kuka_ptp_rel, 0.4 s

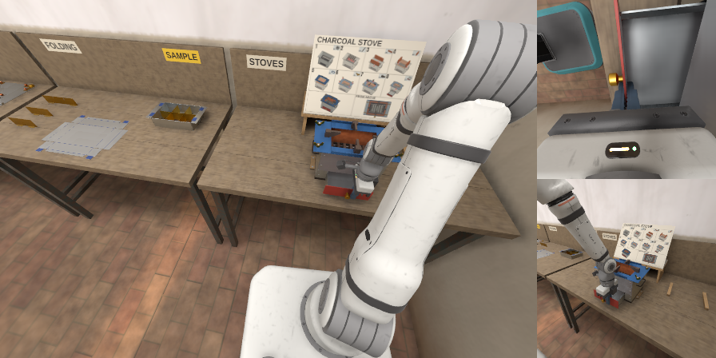R joints 17 25 126 1 29 77, 458 -119 35, 0 1 -100, 100 -8 0, 3. Torso joints 469. Base. Camera -1 157 674, 62 6 -78, 10 -100 0

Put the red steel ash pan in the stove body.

PTP_REL {A1 -0.15, A2 1.33, A3 -1.22, A4 1.15, A5 -1.88, A6 -0.93}
GRIP(0.0)
